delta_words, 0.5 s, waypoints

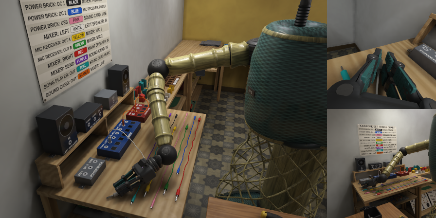R -160 731 710, -80 37 -46, -50 0 87, 12. Base. Camera 762, 1 46 89, 100 -2 0

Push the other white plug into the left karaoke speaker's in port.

R left 39 up 126 away 40 tipnear 3 cw 17 tipleft 1 close 12 B500500500
